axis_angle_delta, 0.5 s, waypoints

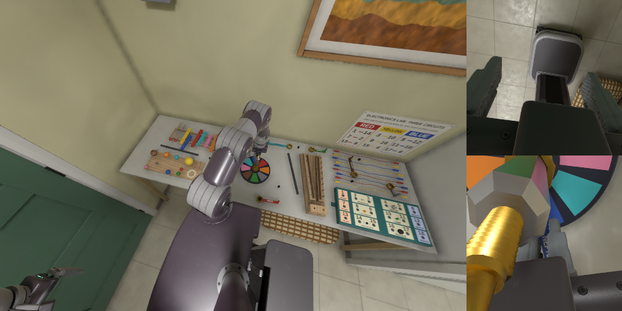R -50 -619 76, 0 1 -100, 99 13 0, 13. L 422 159 313, 0 0 -100, 0 -100 0, 94. Base. Head -75 58. Camera -42 -69 923, 14 -51 -85, -97 -26 0

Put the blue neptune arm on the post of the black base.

right position: 0.1 0.0 -3.4; rotation: -0.60 0.20 -0.77 0.2; gripper: 0.0
left position: 0.0 0.0 0.0
base: 0.0 0.0 0.0
